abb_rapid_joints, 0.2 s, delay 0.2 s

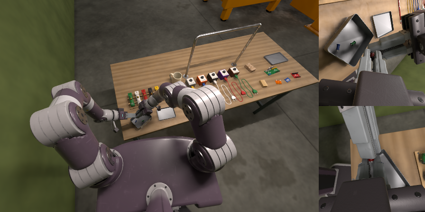R joints -20 46 74 33 71 48 -142, 388 100 141, -16 69 -71, 98 22 -1, 11. L joints 19 37 68 72 85 48 -119, 384 126 156, 22 -71 -67, -35 -70 63, 9. Torso joints 900. Camera 7 -6 957, 47 -6 -88, -12 -99 0
T_ROB_R: MoveAbsJ [-20.3,45.5,74.5,33.0,71.0,48.0,-142.0], vmax, fine, tool0;
T_ROB_R: g_MoveTo 10.8;
T_ROB_L: MoveAbsJ [19.2,37.0,68.1,71.8,85.2,48.2,-118.8], vmax, fine, tool0;
T_ROB_L: g_MoveTo 9.4;
Set_torso [899.9];

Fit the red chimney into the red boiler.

T_ROB_R: MoveAbsJ [-20.4,45.1,75.0,33.1,71.2,47.7,-142.5], vmax, fine, tool0;
T_ROB_R: g_MoveTo 27.8;
T_ROB_L: MoveAbsJ [19.2,37.0,68.0,71.9,85.2,48.2,-118.6], vmax, fine, tool0;
T_ROB_L: g_MoveTo 0.1;
